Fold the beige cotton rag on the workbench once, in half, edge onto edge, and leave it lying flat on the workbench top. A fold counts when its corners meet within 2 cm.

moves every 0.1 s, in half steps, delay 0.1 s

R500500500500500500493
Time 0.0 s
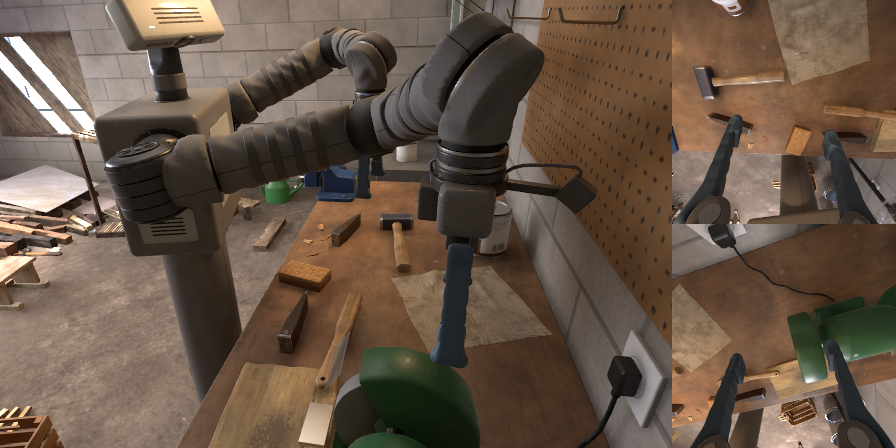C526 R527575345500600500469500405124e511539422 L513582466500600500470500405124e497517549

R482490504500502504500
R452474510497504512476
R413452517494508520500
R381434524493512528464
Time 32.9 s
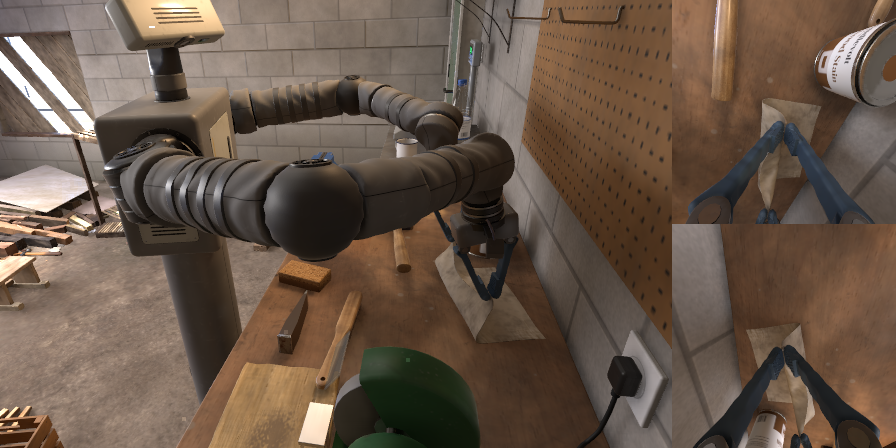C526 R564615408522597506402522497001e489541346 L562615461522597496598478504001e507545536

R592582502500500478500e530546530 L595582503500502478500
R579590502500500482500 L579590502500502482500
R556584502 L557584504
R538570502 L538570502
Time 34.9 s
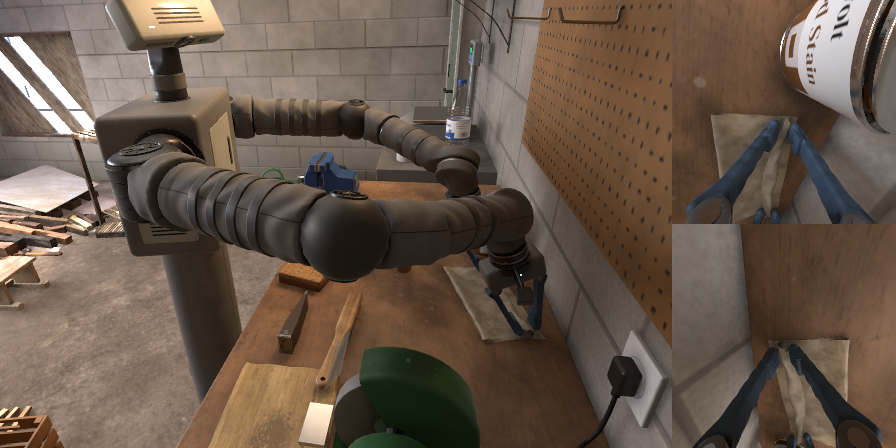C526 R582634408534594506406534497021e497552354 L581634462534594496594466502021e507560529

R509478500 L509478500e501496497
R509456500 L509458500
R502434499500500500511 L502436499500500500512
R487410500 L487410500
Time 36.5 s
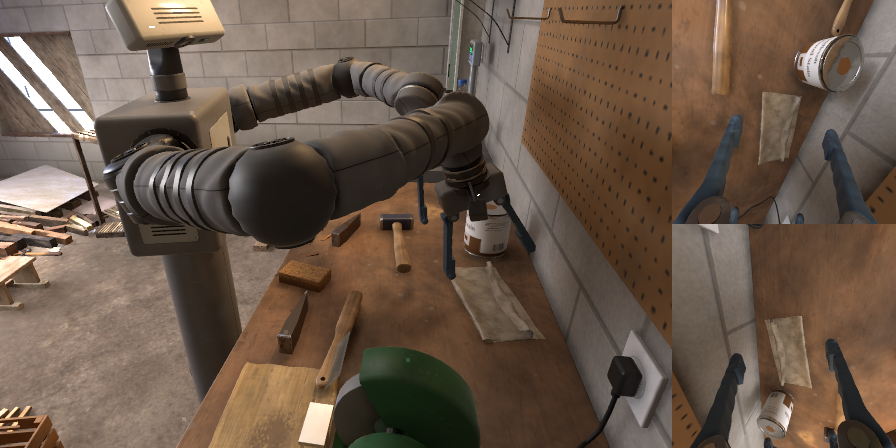C526 R560597408534594506406534497124e483534341 L559597461535594496594465502124e504535541

hold
L500500500
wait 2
R505510506494490496493 L505508493506510499493
R509520514488480493482 L512518488510520497482
R513530518480466490500 L516530481518534496500
R514536520472456489471 L517536481523544493470
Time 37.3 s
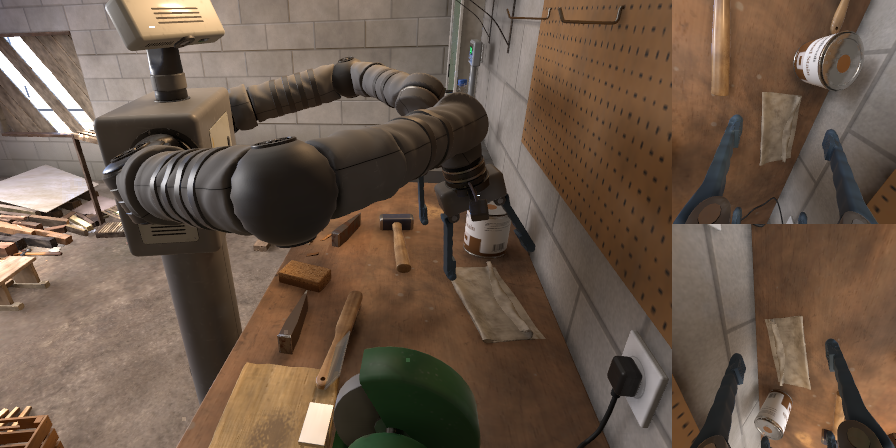C526 R560597408534594505406535495124e483534342 L559597461535594496594465500124e504535540

R513536523467450487500 L517536481528552493500e505508464
R511536523463448482489 L514536478532556493475
R510536522458448482500 L513536481537554493500
R510534520453448480490 L513536481541552494489
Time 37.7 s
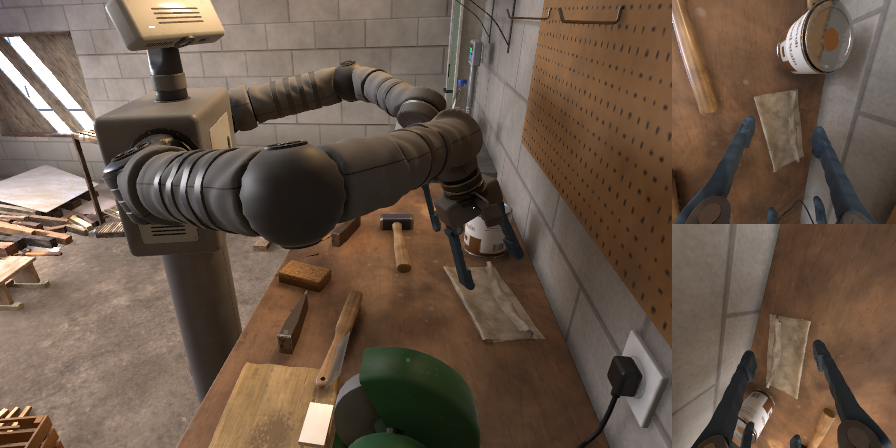C526 R563603411540592505414539466083e485535343 L562603458538592495587462469083e505537539

R508534521450446480500 L511534481543550493500
R508532521450448480491 L510534484546548494492
R507532519450450480500 L511534486546548494500
R508530516452450479493 L511536490544548494493
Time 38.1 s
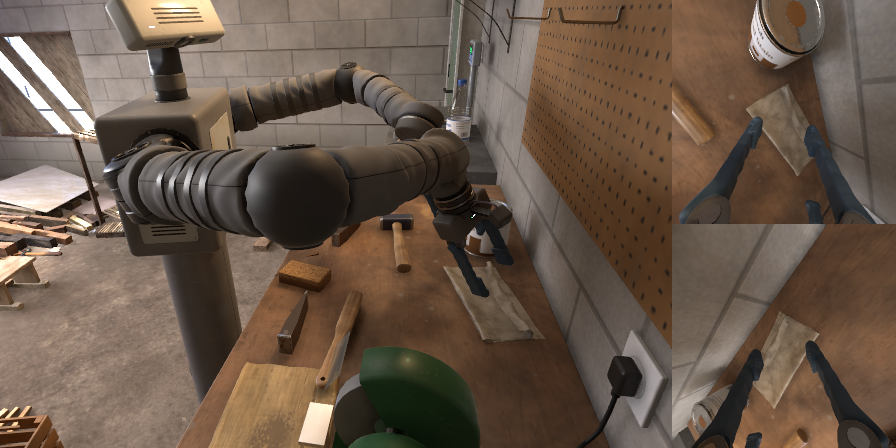C526 R565608413548588502434538435063e486536344 L564608456543590495569464437064e505537536

R506530513453450480500 L512536492541548494500
R508532507457448481500e515488522 L508534494539552493500
R508534507461446483500 L508534494534554492500
R508536507464446484500 L508536494531556492500
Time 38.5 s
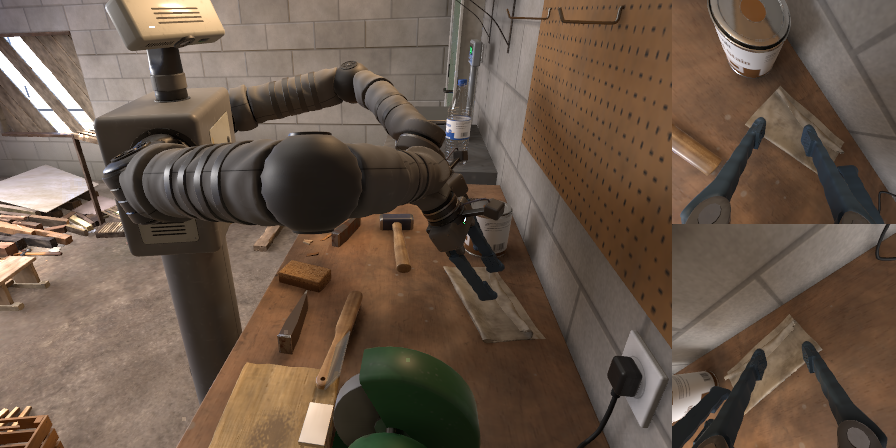C526 R566613415558582497459525412056e489534348 L566613454546589502547478414057e506536528

R508538507464446484500 L508540494531556492500
R508546507466448485500 L509546496530556492500
R509560505472458487500 L509560496524546495500
R511574504480468492500 L512574497516532497500
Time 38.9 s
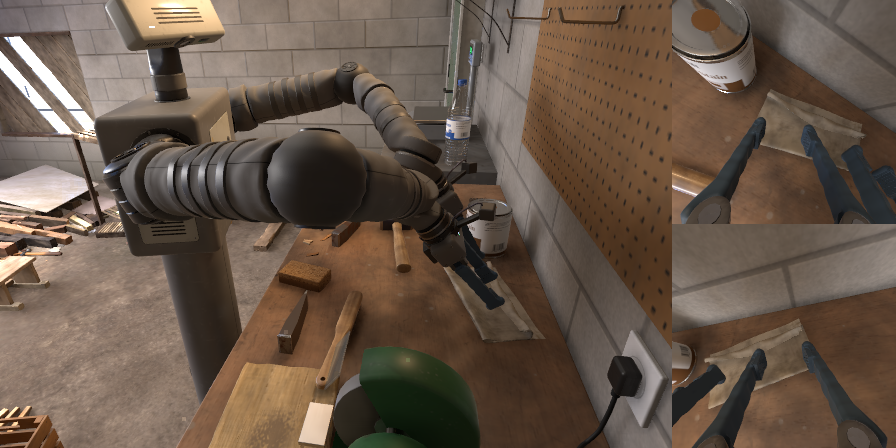C526 R567619416565576499488509401056e490534349 L567619453551586503518493402057e506536526

R512576503488482494500 L512576497510518497500
R514568502 L513568498
R519546502 L520546499502504499500e504540494
R528524502 L528524502
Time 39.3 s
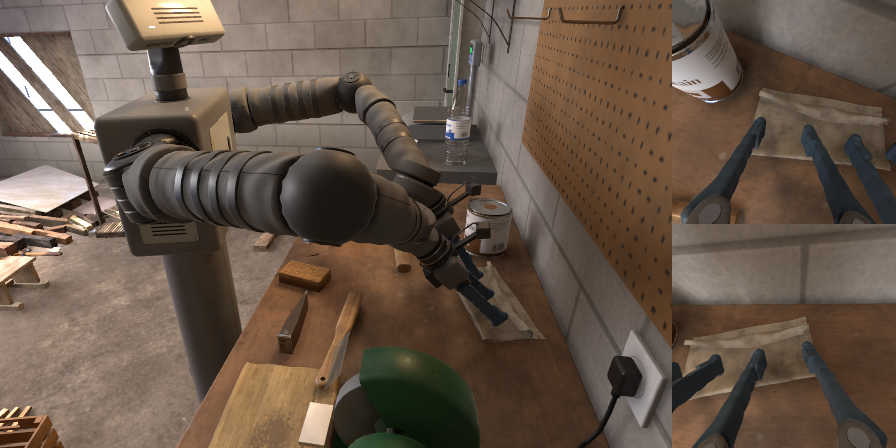C526 R569630417568573502502500400056e493540351 L569631453552585502503500400057e507542523

R534508501 L536508501
R540502501 L538502502
R540500501 L540500501
R542500500 L542500500
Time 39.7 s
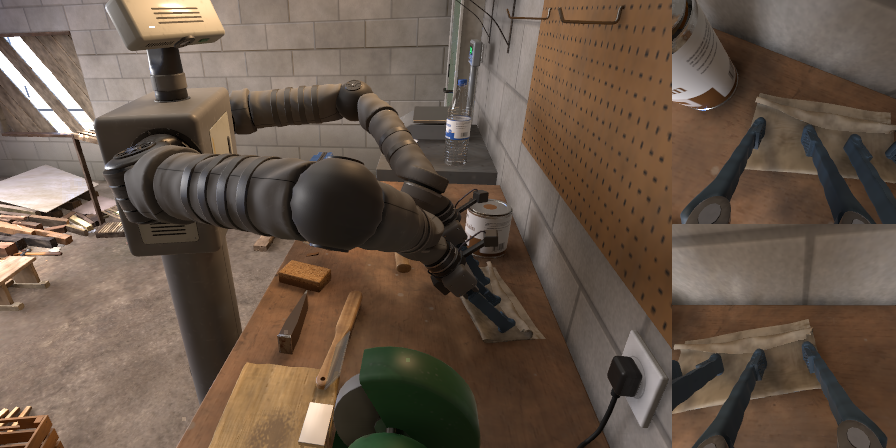C526 R574633417568573502502500400056e495542353 L574634453552585502503500400057e507547522

R540500501 L542500500
R540500501 L541500502
R541500502 L541500502
R543500502 L541500502
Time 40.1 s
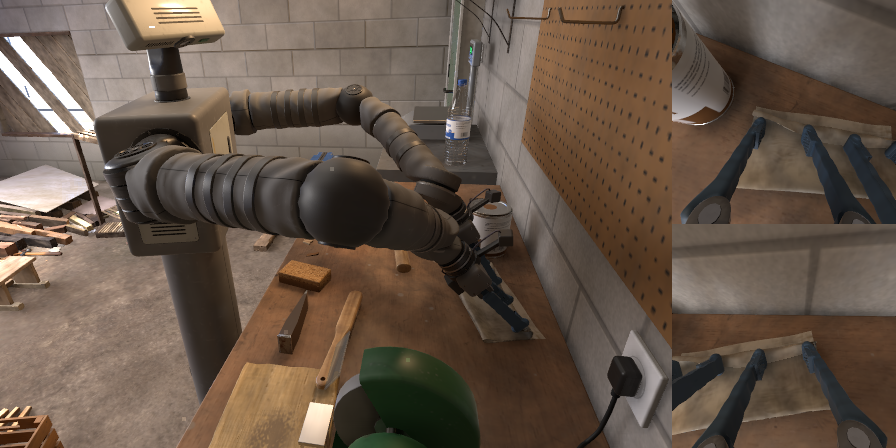C526 R580633417568573502502500400056e497543356 L580634453552585502503500400057e507549520

R540500501 L540500501
R538496502 L538496502
R525482497 L526482503
R512462492 L511462504
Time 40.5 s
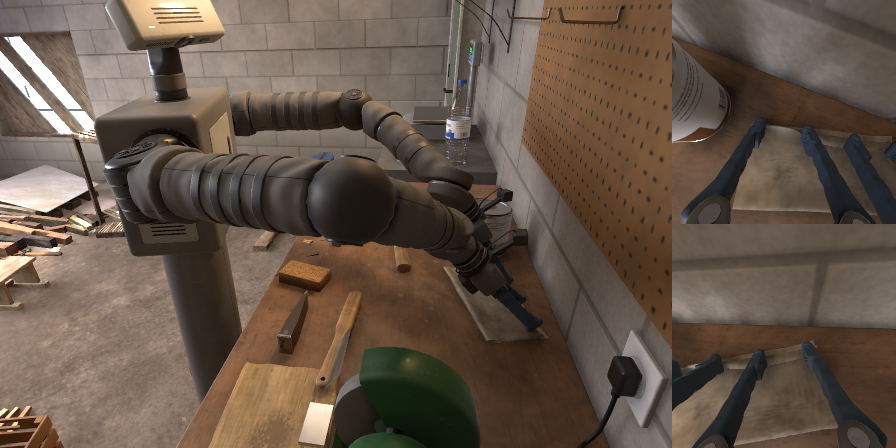C526 R587633417568573502502500400056e499544358 L586634453552585502503500400057e507551517

R493438486 L494436505
R479418479500500500506 L477418507500500500506
R459404475 L460404508
R443398474500500500536e446430453 L443398510500500500536
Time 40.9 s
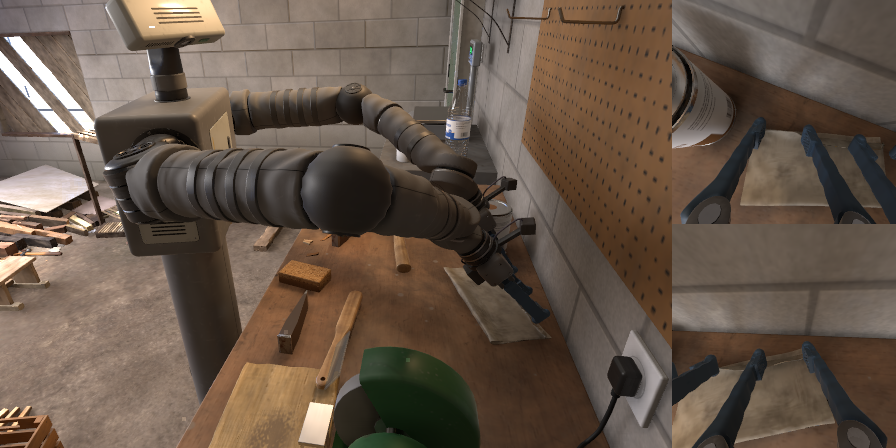C526 R587626415568573502502500400056e497539356 L587626454552585501503500400057e507546519

R427400473 L427400509
R416404474500500500534 L416404509500500500540
R411414476 L410414508501500502540e481424543
R410424479499500503516e432480442 L410424506501500502528
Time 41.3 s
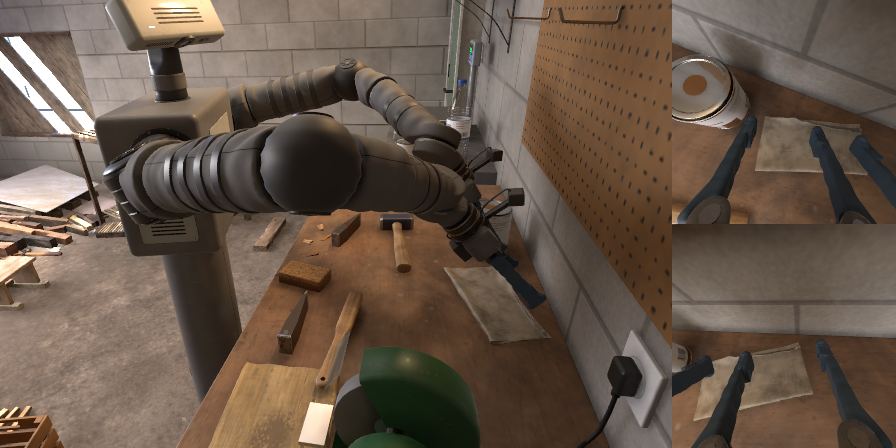C526 R578610411569573502503500400108e488529348 L577610455553585501502500400096e505532526

R421440483499500503500 L419438506
R433454486 L434452505
R456470492 L454470502
hold
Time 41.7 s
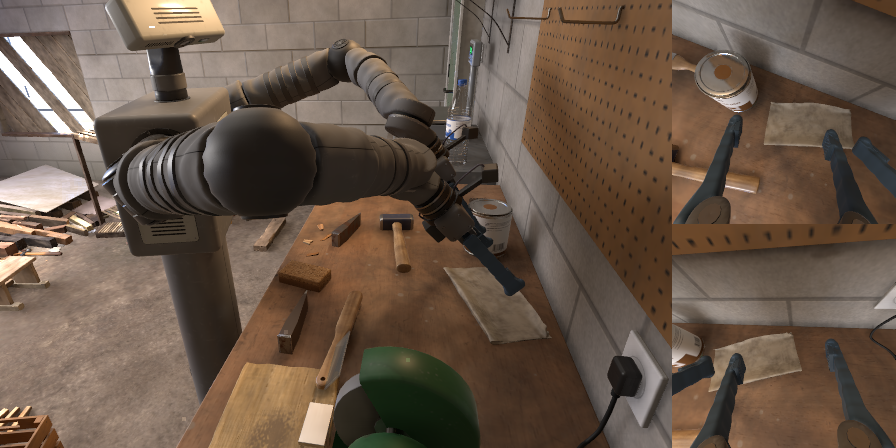C526 R566600409568573502503500400124e478526340 L565600456553585501502500400124e502523531

hold
hold
hold
hold
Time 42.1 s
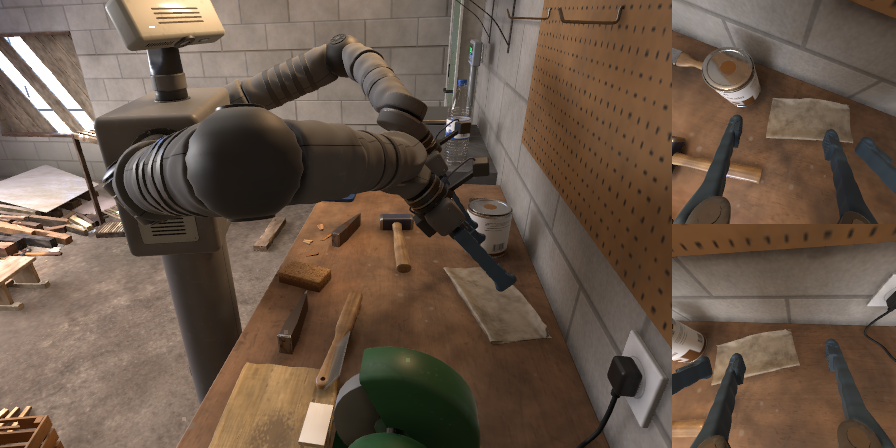C526 R562597408568573502503500400124e476526338 L561597456552585501502500400124e501521532

R513520505500500504494 L513518498501498502494
R528540511500500509476 L525538497500498504476
R545566520500500518500 L539566494499498507500
R554584525499500525460 L548584495499498512460
R557592526500500531460 L550590494498498514460
